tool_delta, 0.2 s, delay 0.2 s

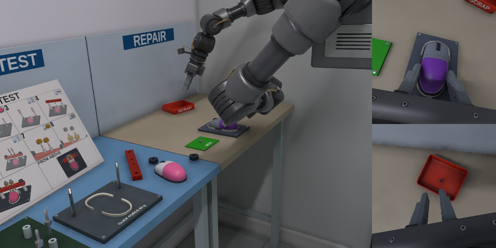R -19 361 1509, -41 91 10, 24 0 97, 20. L 139 434 1243, -57 72 39, 56 0 83, 49. Base. Camera 474, -2 33 94, 100 5 0

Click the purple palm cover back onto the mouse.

R501501502500500500500 L490499511500498500487 B500500500
